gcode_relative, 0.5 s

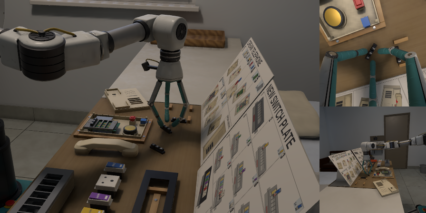R 691 -52 810, -1 0 -100, 75 66 0, 29, tips 0 -22 199, 18 10 199, -18 10 200. Camera 809 -1050 1295, -13 91 -40, 99 15 2

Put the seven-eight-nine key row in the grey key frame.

G91 G1 X0.0 Y-0.5 Z-9.6 A0.0 B0.0 C0.0 S12.5
M100 (thumb) 0.0 6.2 0.0
M100 (index) -5.7 -2.7 0.0
M100 (middle) 6.2 -4.2 0.0
